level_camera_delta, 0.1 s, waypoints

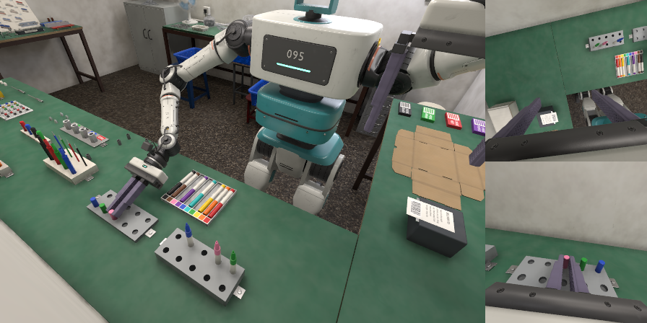R -358 567 429, -49 35 -80, -85 0 52, 14. L 270 190 287, 0 100 0, -82 0 57, 128. Base. Camera 604, 2 65 76, 100 -3 0

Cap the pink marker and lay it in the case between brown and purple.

R502473499500500500486 L500500501 B500500500
